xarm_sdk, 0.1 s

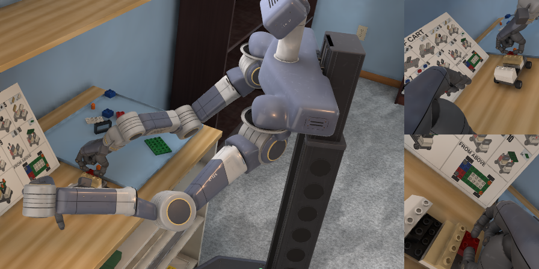R 557 39 60, 2 -1 -100, 94 -33 3, 8, tips 18 31 107, 18 62 108, 7 45 64, -10 42 57, -22 42 51. L 583 337 170, -11 -34 -94, -50 83 -24, 96, tips 15 12 123, 21 -106 124, 4 -106 125, -13 -107 122, -28 -104 102. Base. Camera 258 1388 1098, -1 -85 -53, -99 -5 11
right.set_servo_cartesian([557.0, 39.4, 59.7, 178.5, -0.1, 70.8])
right.set_gripper_position(70)
right.move_thumb(17.7, 30.5, 106.9)
right.move_index(17.8, 61.9, 108.2)
right.move_middle(6.5, 44.9, 63.7)
right.move_ring(-10.1, 42.4, 57.1)
right.move_little(-21.8, 41.8, 51.5)
left.set_servo_cartesian([583.1, 336.8, 169.9, -165.6, -15.0, -153.0])
left.set_gripper_position(850)
left.move_thumb(15.1, 12.0, 123.1)
left.move_index(21.1, -105.7, 124.2)
left.move_middle(4.0, -106.2, 125.3)
left.move_ring(-12.5, -106.9, 121.5)
left.move_little(-28.1, -104.4, 102.2)
base.move(0.0, 0.0, 0.0)

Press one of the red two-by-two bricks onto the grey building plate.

right.set_servo_cartesian([556.4, 39.6, 57.2, 178.5, -0.1, 70.8])
right.set_gripper_position(0)
right.move_thumb(17.7, 33.5, 104.9)
right.move_index(18.8, 56.9, 106.1)
right.move_middle(6.5, 44.9, 63.8)
right.move_ring(-10.0, 42.1, 56.5)
right.move_little(-21.1, 41.0, 51.1)
left.set_servo_cartesian([583.0, 336.7, 170.0, -165.6, -15.0, -153.0])
